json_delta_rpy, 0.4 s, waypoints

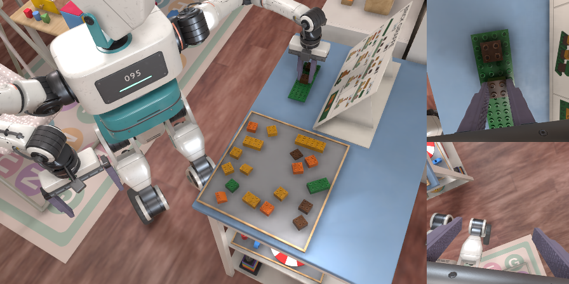R 369 -241 990, 0 0 -100, 0 -100 0, 128. L 211 580 794, 0 0 -100, 83 55 0, 30. Camera 932 -99 1829, -53 20 -82, 50 86 -11

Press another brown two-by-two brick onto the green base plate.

{"right": {"position": {"x": 0.1, "y": 0.2, "z": -0.1}}, "left": {"position": {"x": -0.8, "y": 0.9, "z": -7.0}, "grip": 0.00}}
